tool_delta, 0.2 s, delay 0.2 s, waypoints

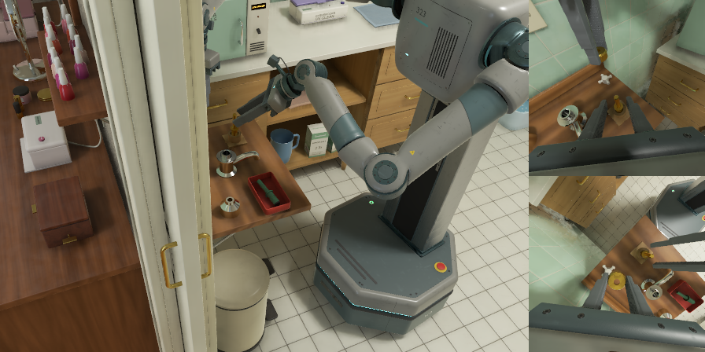R -149 845 1153, 1 100 0, 86 0 -51, 40. L -30 901 1158, -72 68 13, 18 0 98, 44. Camera 1858, 3 70 71, 100 -5 0

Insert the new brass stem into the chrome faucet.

R500500499500500499461 L500500533500500501500
